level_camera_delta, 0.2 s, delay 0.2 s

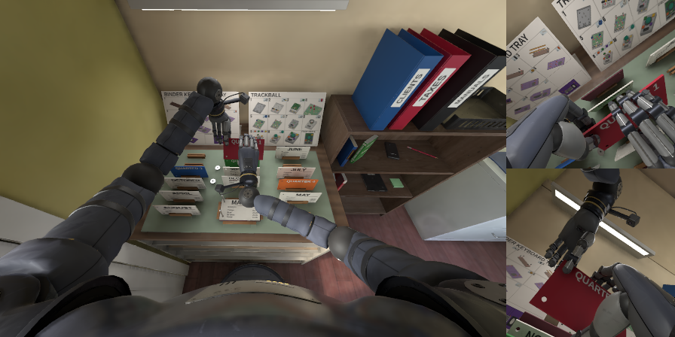R -43 521 474, -10 48 87, 4 -88 48, 88, tips 15 -7 124, 21 95 125, 4 96 125, -13 95 121, -28 95 107. L -105 492 485, 3 90 -44, -1 -44 -90, 0, tips 15 -38 124, 21 -53 125, 4 -52 125, -13 -47 121, -27 -48 110. Base. Head 0 54. Camera 715, 0 81 58, 100 0 0

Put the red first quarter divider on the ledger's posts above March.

R500500500500500500484t500506501i500499500m500501500r500499500l500498501 L500500500500500500505t500504500i500496500m500497500r500497500l500497500 B500500500
